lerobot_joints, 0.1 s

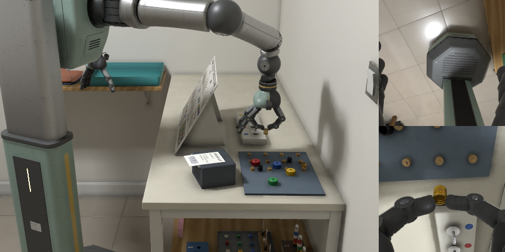R joints 82 99 -104 93 -68 0 -31, 304 -643 101, 0 0 -100, -43 90 0, 9, tips 0 -16 129, 23 91 137, 0 11 131, -23 92 137. L joints 95 36 -116 112 -67 -5 -105, 454 171 112, 0 0 -100, 0 -100 0, 126, tips 0 76 145, 23 -74 147, 0 -74 147, -23 -74 147. Torso joints 807. Base. Camera -1171 -1075 721, 83 41 -37, 44 -90 -1
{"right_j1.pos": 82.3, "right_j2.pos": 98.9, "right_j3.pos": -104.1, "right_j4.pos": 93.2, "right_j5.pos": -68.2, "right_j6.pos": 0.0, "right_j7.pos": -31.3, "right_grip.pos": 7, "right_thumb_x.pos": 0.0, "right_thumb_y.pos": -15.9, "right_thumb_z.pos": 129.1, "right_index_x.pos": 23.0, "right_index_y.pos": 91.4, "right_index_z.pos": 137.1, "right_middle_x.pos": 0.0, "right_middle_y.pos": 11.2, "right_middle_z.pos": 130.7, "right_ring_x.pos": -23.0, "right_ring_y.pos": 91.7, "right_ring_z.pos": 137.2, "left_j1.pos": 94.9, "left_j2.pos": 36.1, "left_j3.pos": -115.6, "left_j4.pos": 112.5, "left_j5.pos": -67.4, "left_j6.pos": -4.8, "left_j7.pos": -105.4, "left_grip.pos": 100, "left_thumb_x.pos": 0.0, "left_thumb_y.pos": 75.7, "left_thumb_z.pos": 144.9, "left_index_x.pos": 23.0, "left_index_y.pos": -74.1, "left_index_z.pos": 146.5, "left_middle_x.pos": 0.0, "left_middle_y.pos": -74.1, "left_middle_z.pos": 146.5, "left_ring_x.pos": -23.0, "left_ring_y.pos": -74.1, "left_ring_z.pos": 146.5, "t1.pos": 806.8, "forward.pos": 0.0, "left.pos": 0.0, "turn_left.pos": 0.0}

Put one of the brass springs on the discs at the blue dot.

{"right_j1.pos": 82.4, "right_j2.pos": 92.9, "right_j3.pos": -101.9, "right_j4.pos": 93.3, "right_j5.pos": -70.5, "right_j6.pos": -0.7, "right_j7.pos": -25.7, "right_grip.pos": 0, "right_thumb_x.pos": 0.0, "right_thumb_y.pos": -13.7, "right_thumb_z.pos": 128.1, "right_index_x.pos": 23.0, "right_index_y.pos": 91.6, "right_index_z.pos": 137.2, "right_middle_x.pos": 0.0, "right_middle_y.pos": 7.8, "right_middle_z.pos": 128.9, "right_ring_x.pos": -23.0, "right_ring_y.pos": 91.3, "right_ring_z.pos": 137.4, "left_j1.pos": 94.9, "left_j2.pos": 36.1, "left_j3.pos": -115.6, "left_j4.pos": 112.5, "left_j5.pos": -67.4, "left_j6.pos": -4.9, "left_j7.pos": -105.4, "left_grip.pos": 100, "left_thumb_x.pos": 0.0, "left_thumb_y.pos": 75.8, "left_thumb_z.pos": 144.9, "left_index_x.pos": 23.0, "left_index_y.pos": -74.1, "left_index_z.pos": 146.5, "left_middle_x.pos": 0.0, "left_middle_y.pos": -74.1, "left_middle_z.pos": 146.5, "left_ring_x.pos": -23.0, "left_ring_y.pos": -74.1, "left_ring_z.pos": 146.5, "t1.pos": 806.8, "forward.pos": -0.1, "left.pos": -0.1, "turn_left.pos": 0.0}
